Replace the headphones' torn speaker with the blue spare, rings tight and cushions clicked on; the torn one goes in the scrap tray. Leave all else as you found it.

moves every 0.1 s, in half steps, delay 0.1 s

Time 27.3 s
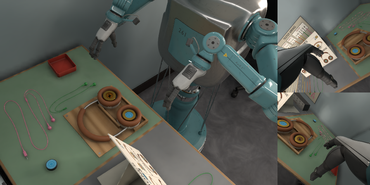C549 R481702479500600500429500429096t515488623i521606624m504606625e492704547 L548683403500600500571500571096t515512623i521394624m504394625e622655378

hold
Rt500499499i500502499
Rt500492497i500509496m500505498
Rt498485492i500518489m500514492
Rt499480488i500523484m500519487
Rt500483487i500517486m500518486
Rt500490491m500512490
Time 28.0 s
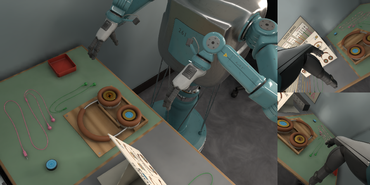C549 R481702479500600500429500429096t514471615i521624613m504621616e492704547 L548683403500600500571500571096t515512623i521394624m504394625e622655378

Rt501495494i500504496
hold
Rm500501499
Lt507496501i500497499m500499500
Lt537473501i501491496m500491499
Lt558443487i503475486m500478495
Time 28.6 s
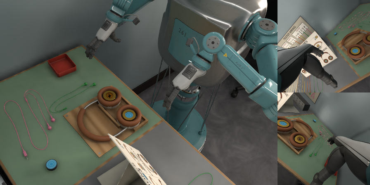C549 R481702479500600500429500429096t515464607i521630607m504630608e492704547 L548683403500600500571500571096t516511623i521394624m504394625e622655377

Lt552417467i505469479m500461483
Lt513410453i505469475m500464479
Lt487435462
Li501497496
Lt488489495i498505505m500499499
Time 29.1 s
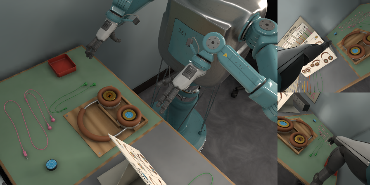C549 R481702479500600500429500429096t515464607i521630607m504630608e492704547 L548683403500600500571500571041t572410582i526358599m504351606e622655377

Lt494505505i493528522m500521515
Lt491521512i491557526m500575517
Lt481535511i493577518m502602483
Lt470544501i497561506m502582456
Lt472536494m503537454
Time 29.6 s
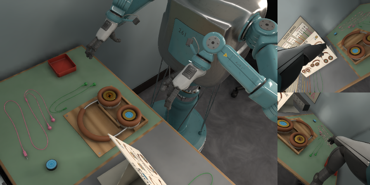C549 R481702479500600500429500429096t515464607i521630607m504630608e492704547 L548683403500600500571500571000t547423588i517427629m504438611e622655377

Lt480524495i500510498m501507477
Lt491511497i500507498m500501493
Lt496503498i501507498
Lt498502499 B501505501
Lt498502499i500503499 B503517502
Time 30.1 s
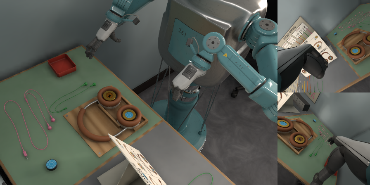C549 R481702479500600500429500429096t515464607i521630607m504630608e492704547 L548683403500600500571500571000t523454583i517449625m506456575e622655377

B506532504
Lt499501498 B509545505
B510552506
B510552506
B509546506
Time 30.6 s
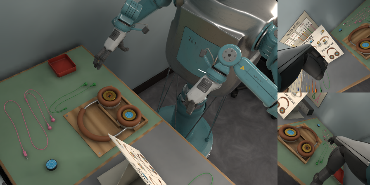C549 R492702461500600500430500428096t515464607i521630607m504630608e502704530 L560683387500600500570500572000t521456581i517452625m506456575e634655362

B507534504
B504518502
hold
hold
hold
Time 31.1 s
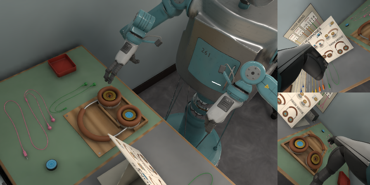C549 R502702446500600500431500427096t515464607i521630607m504630608e510704515 L571683373500600501569500573000t521456581i517452625m506456575e645655350

hold
hold
hold
hold
hold
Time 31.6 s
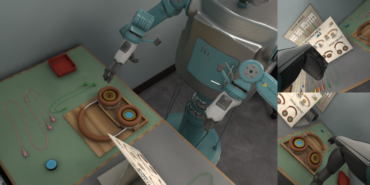C549 R501702447500600500431500427096t515464607i521630607m504630608e510704516 L570683374500600500569500573000t521456581i517452625m506456575e645655350

R491514496500490500500t500503503i500497503m500497503e494490528 L487506509498508501500
R479528493500478500500t500508507i500491507m500491507e490482552 L472514521496516502500
R469540491500468500500t500512510i500487510m500488510e495484556 L457524535496524504500
R466546486500462500500t500511508i500487509m500488509 L447530542495530507500
R465548484500460500500t500508505i500490507 L442534545495534507500
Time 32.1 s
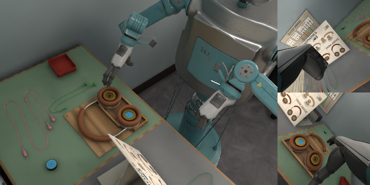C549 R497707446500600501442500419096t515470613i521622613m504623615e509702524 L565686378498600498576503565000t521456581i517452625m506456575e641657351

R466546486498462501500t500505503i500496503m500494504 L439534547495536507500
R470542489497466499500t500503502i500497502 L438534549496536509500
R475534490498472501500t500502502m500498501 L439536549496536511500
R486520494498484501500t500508502i500488504m500493501 L439536547496536511500e469524514
Rt500497498i500500501m500499500 L439536547498536510500e469520514
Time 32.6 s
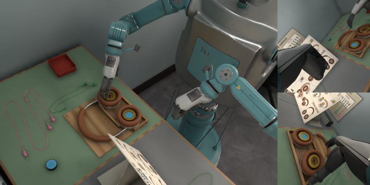C549 R489718442500600500471500404096t515480619i521613620m504614621e509700529 L549695391490599496592511537000t521456581i517452625m506456575e630665354

Rt500499499i500502499m500501500 L439534547498536510500
Rt500497499 L439534547498536510500
Ri500502499 L439534547499536512500
L439536547501536511500
L438536545501536511500
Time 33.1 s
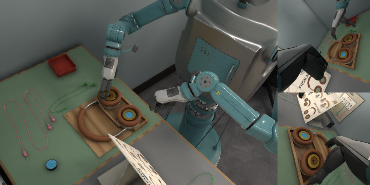C549 R488719442500600500473500404096t515481619i521613620m504613621e509700530 L530705405479598499598521502000t521456581i517452625m506456575e619672359

L436534546503536510500
L436534546503536510500e460504523
L438536545503536510500e456498524
L439534544503536510500e453494526
L443532542505534509500e449490528
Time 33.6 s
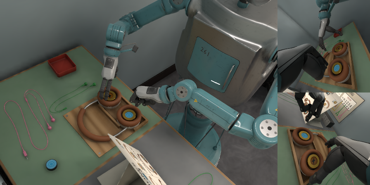C549 R489719442500600500473499404096t515481619i521613620m504613621e509700530 L514715417473596509591529471000t521456581i517452625m506456575e608673366

L452524533504526507500
L464518523503518505500
L481508512502510504500
hold
hold
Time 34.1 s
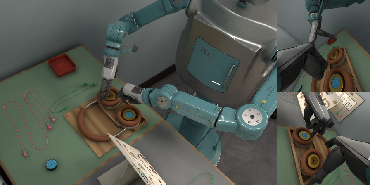C549 R488719442500600500473499404096t515481619i521613620m504613621e509700530 L504719425470594516583534455000t521456581i517452625m506456575e600671371

hold
hold
R500516500 L501514497
R499532498 L501528497
R501550497502500499500 L500538500
R501556497 L500536500
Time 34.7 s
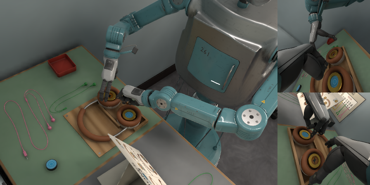C549 R488722442500600500473500404096t515481619i521613620m504613621e510701530 L504722424470594516583534455000t521456581i517452625m506456575e600673371

R500548500 L499530498
R501536502 L500520500
R500524500 L500514500
R500516500 L500514500
R500508500 L502520499
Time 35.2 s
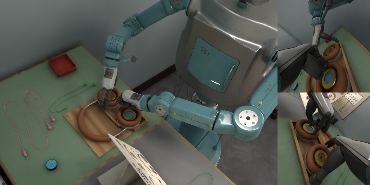C549 R489733442500600500473500404096t515481619i521613620m504613621e514703531 L504729424469594516583535456000t521456581i517452624m506456575e600676373

L502524499
L502526499
hold
R497502499
hold
hold
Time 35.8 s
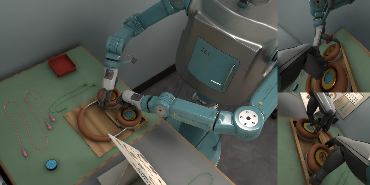C549 R489734442500600500473500404096t515481619i521613620m504613621e514704532 L504729424468593517582536456000t521456581i517453624m506456575e600676373

hold
R497500499 Li500498501
R495500498
hold
R497502499
Li499497501
hold
Rt500505503i500494503m500495503 L503526501
Rt500511505i500488505m500489504 L503530501
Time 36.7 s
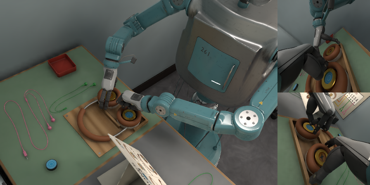C549 R488734442500600500473500404096t515481620i521612621m504613622e514704531 L504729424468593517582536456000t521456580i517453624m506456575e600676373

Rt500512505i500488505m500488504 Li499497501
Rt500511503i500489503m500489502 Li499496501
Rt500498499i500496501m500489500
Rt500517504i499486503m500495500
Rt501537504i499474503m500490500 Li499495502
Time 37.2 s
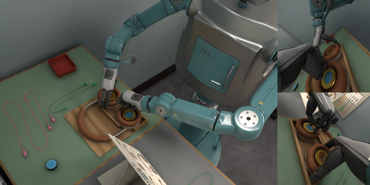C549 R488734441500600500473500404096t515485622i521601625m504600625e514704531 L504729424468593517582536456000t521456580i517453624m506456575e601676373

Rt502555501i499465502m500485501 L502530499
hold
Rt502554501i499464501m501483500
R497500499 Li499497501
R497494499t502553501 Li500498501
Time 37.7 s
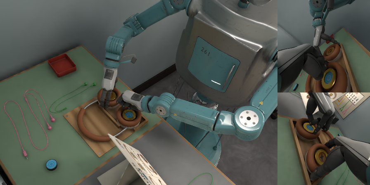C549 R489734442500600501473501404096t515488623i522601625m504601626e514703531 L504729424468593517582536456000t521456580i517452624m506456575e601676373

R497488499
R497484499 Li499496501
R498482501 L503532501
R496482500
R496476500 Li499497501
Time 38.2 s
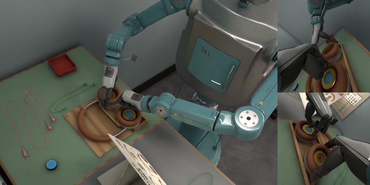C549 R489730442500600500473500404096t515488623i522601625m504600626e513703531 L504729424468593517582536456000t521456580i517452624m506456575e601676373

R497470499 Li499496501
R497474499
Li499497501
Li499497501
Li499496501
